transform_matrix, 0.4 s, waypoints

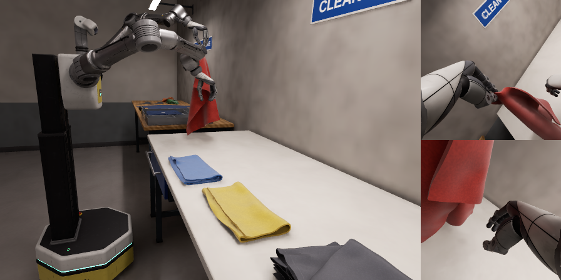R 691 -243 1103, 0 1 -100, 100 1 0, 32, tips 15 26 134, 25 75 135, 6 74 135, -11 75 132. L 720 -74 1403, 26 0 -96, -87 42 -24, 0, tips 17 -41 134, 25 -56 136, 5 -53 136, -11 -51 131. Base. Camera 234 -1609 1227, 33 91 -24, 94 -33 3
right matrix: -0.005 1.000 -0.002 0.691 1.000 0.005 0.009 -0.243 0.009 -0.002 -1.000 1.103; gripper: 0.032; thumb: 0.015 0.026 0.134; index: 0.025 0.075 0.135; middle: 0.006 0.074 0.135; ring: -0.011 0.075 0.132
left matrix: -0.407 -0.874 0.264 0.720 -0.906 0.422 0.002 -0.074 -0.113 -0.239 -0.964 1.403; gripper: 0.000; thumb: 0.017 -0.041 0.134; index: 0.025 -0.056 0.136; middle: 0.005 -0.053 0.136; ring: -0.011 -0.051 0.131
base: 0.000 0.000 0.000

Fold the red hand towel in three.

right matrix: -0.014 1.000 -0.006 0.689 1.000 0.014 0.002 -0.244 0.002 -0.006 -1.000 1.102; thumb: 0.015 0.027 0.134
left matrix: -0.407 -0.875 0.264 0.720 -0.907 0.422 0.002 -0.074 -0.113 -0.239 -0.964 1.403; thumb: 0.020 -0.071 0.120; index: 0.021 -0.037 0.128; middle: 0.006 -0.043 0.130; ring: -0.011 -0.052 0.131
